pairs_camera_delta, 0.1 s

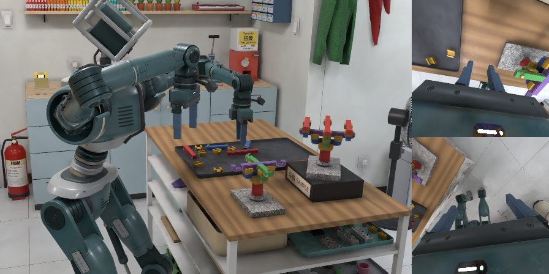R -58 -23 1468, -2 96 29, -33 27 -91, 110. L 132 4 1938, -1 95 30, 29 29 -91, 33. Base. Camera 1551, 2 -96 -29

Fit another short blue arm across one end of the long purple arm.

R: position x=+0 y=+0 z=+0 | L: position x=-7 y=-3 z=+53 rotation rx=+0.2 ry=+0.4 rz=+0.4
